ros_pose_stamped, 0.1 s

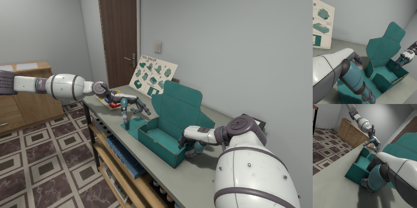R 749 -157 50, 0 23 -97, -6 97 23, 0, tips 22 49 151, 25 73 154, 9 56 78. L 725 153 71, -8 -80 -59, -98 16 -8, 82, tips 21 12 152, 22 -127 153, 9 -55 94. Base. Camera 346 -378 509, 61 63 -48, 74 -67 5
right_pose: {position: {x: 0.7487, y: -0.1568, z: 0.0497}, orientation: {x: -0.032, y: 0.993, z: 0.115, w: 0.003}}
right_gripper: {position: 0.0000}
right_thumb: {thumb_x: 0.0224, thumb_y: 0.0492, thumb_z: 0.1513}
right_index: {index_x: 0.0247, index_y: 0.0730, index_z: 0.1537}
right_middle: {middle_x: 0.0092, middle_y: 0.0565, middle_z: 0.0785}
left_pose: {position: {x: 0.7250, y: 0.1533, z: 0.0709}, orientation: {x: 0.566, y: -0.689, z: 0.319, w: 0.320}}
left_gripper: {position: 0.0819}
left_thumb: {thumb_x: 0.0212, thumb_y: 0.0116, thumb_z: 0.1523}
left_index: {index_x: 0.0216, index_y: -0.1268, index_z: 0.1534}
left_middle: {middle_x: 0.0087, middle_y: -0.0547, middle_z: 0.0935}
base: {forward: 0.0000, left: 0.0000, turn_left: 0.000}

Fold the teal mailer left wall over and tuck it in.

right_pose: {position: {x: 0.7475, y: -0.1572, z: 0.0345}, orientation: {x: -0.031, y: 0.993, z: 0.113, w: -0.003}}
right_thumb: {thumb_x: 0.0249, thumb_y: 0.0650, thumb_z: 0.1453}
right_index: {index_x: 0.0274, index_y: 0.0552, index_z: 0.1471}
right_middle: {middle_x: 0.0092, middle_y: 0.0556, middle_z: 0.0790}
left_pose: {position: {x: 0.7215, y: 0.1614, z: 0.0686}, orientation: {x: 0.522, y: -0.752, z: 0.273, w: 0.295}}
left_gripper: {position: 0.0688}
left_thumb: {thumb_x: 0.0212, thumb_y: 0.0014, thumb_z: 0.1534}
left_index: {index_x: 0.0216, index_y: -0.1171, index_z: 0.1545}
left_middle: {middle_x: 0.0087, middle_y: -0.0547, middle_z: 0.0934}
